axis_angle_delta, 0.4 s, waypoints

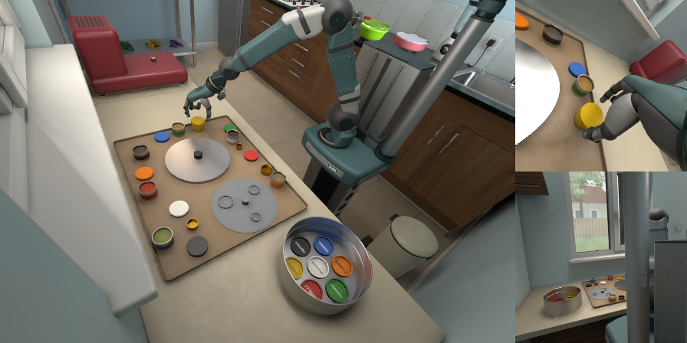R 504 -340 67, 1 0 -100, 77 -64 1, 42, tips 15 7 124, 15 85 125, 6 44 67. Base. Camera 815 434 626, -46 -53 -71, -83 54 14

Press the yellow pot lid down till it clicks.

position: -2.8 2.2 0.4; rotation: 0.26 0.83 0.49 7.3; gripper: 4.1; thumb: 0.0 0.1 0.0; index: 0.0 0.1 0.0; middle: 0.0 -0.1 0.6
base: 0.0 0.0 0.0
